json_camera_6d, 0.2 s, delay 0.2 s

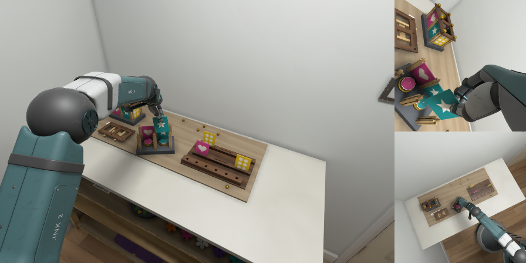R -155 -56 910, 23 73 65, -18 -62 76, 0, tips 15 40 124, 24 54 125, 6 52 125. Base. Camera 724, 4 -79 -62
{"arm": {"position": [-0.155, -0.056, 0.910], "rotation": [-0.956, 0.295, 0.012, -0.182, -0.621, 0.762], "gripper": 0.000, "thumb": [0.015, 0.040, 0.124], "index": [0.024, 0.054, 0.125], "middle": [0.006, 0.052, 0.125]}, "base": [0.000, 0.000, 0.000]}

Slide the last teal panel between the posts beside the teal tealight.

{"arm": {"position": [-0.156, -0.048, 0.916], "rotation": [-0.956, 0.295, 0.012, -0.182, -0.621, 0.762], "gripper": 0.000, "thumb": [0.015, 0.049, 0.121], "index": [0.023, 0.051, 0.124], "middle": [0.006, 0.048, 0.122]}, "base": [0.000, 0.000, 0.000]}
